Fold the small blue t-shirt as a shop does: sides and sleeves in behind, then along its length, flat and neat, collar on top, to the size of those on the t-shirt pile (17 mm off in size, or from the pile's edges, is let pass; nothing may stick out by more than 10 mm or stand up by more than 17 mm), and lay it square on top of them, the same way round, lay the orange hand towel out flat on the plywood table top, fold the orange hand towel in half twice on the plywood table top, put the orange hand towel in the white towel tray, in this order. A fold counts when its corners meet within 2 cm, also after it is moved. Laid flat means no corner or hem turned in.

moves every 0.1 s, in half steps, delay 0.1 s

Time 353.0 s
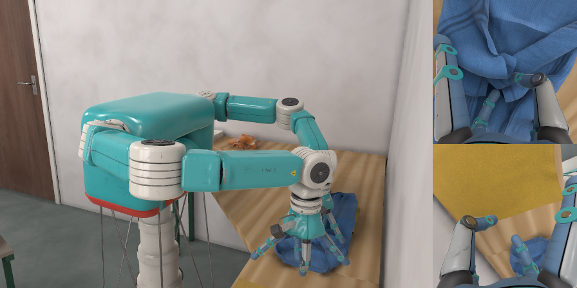C516 R545613408500600500506500600035t500476623i596500608m500524623r408500612e475554388 L573636479500600500418500442029t500521623i592500612m500479623r410500614e564562548

hold
hold
hold
hold
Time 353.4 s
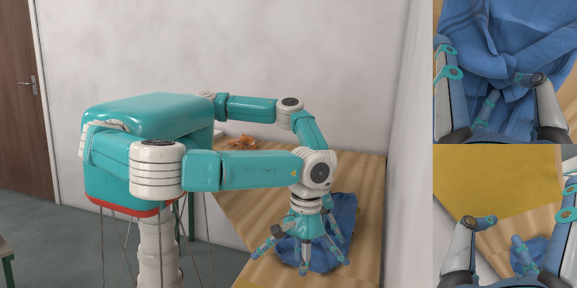C516 R545613408500600500506500600035t500476623i596500608m500524623r408500612e475554388 L573636479500600500418500442029t500521623i592500612m500479623r410500614e564562548

hold
hold
hold
hold
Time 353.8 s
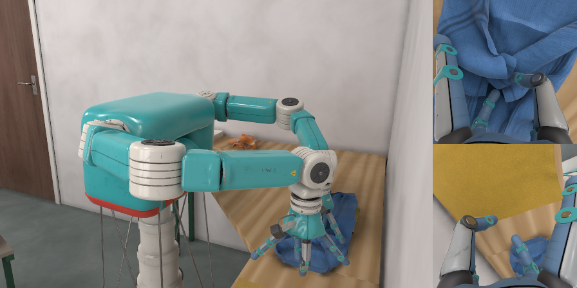C516 R545613408500600500506500600035t500476623i596500608m500524623r408500612e475554388 L573636479500600500418500442029t500521623i592500612m500479623r410500614e564562548

hold
hold
hold
hold
